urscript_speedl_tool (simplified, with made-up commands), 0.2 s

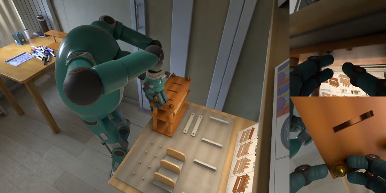R 16 564 600, 0 100 2, 66 1 -75, 24, tips 0 -21 129, 12 20 131, -12 19 130. L 65 710 680, 44 61 -66, 83 1 56, 12, tips 0 15 145, 12 -14 146, -12 -14 147. Base. Camera 753, -3 66 75, 100 5 0

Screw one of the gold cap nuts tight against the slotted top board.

right: speedl(in_tool([-0.003, 0.000, 0.000, -0.01, 0.00, -2.08]), a=5)
right: rq_move(206)
right: set_thumb([0.000, 0.000, 0.000])
right: set_index([0.000, 0.000, 0.000])
right: set_middle([0.000, 0.000, 0.000])
left: speedl(in_tool([0.000, 0.000, 0.000, 0.00, 0.00, 0.00]), a=5)
left: rq_move(230)
left: set_thumb([0.000, 0.000, 0.000])
left: set_index([0.000, 0.000, 0.000])
left: set_middle([0.000, 0.000, 0.000])
set_base([0.000, 0.000, 0.00])
